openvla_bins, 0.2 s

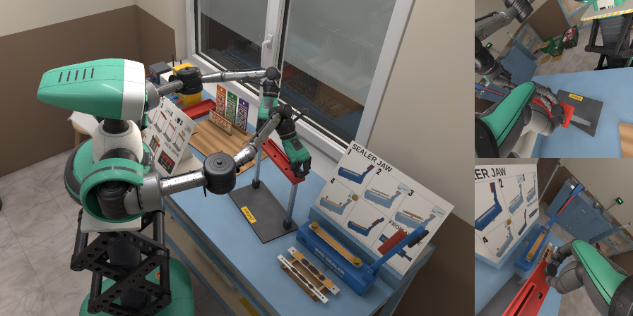R 212 45 1463, -4 74 67, 62 54 -57, 20, tips 12 28 124, 23 63 126, 7 62 125, -10 43 56, -22 41 51. L 96 -105 1625, -3 75 66, 18 -64 75, 19, tips 22 -30 124, 25 -66 125, 5 -61 125, -10 -43 56, -22 -42 51. Base. Camera 1317, 4 -75 -66

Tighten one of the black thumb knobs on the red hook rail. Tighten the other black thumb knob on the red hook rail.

128 128 128 128 125 125 15 121 105 140 130 141 134 128 138 133 128 128 128 128 128 128 128 128 128 128 128 128 9 127 127 128 128 128 128 128 128 128 128 128 128 128 128 128 128 128 128
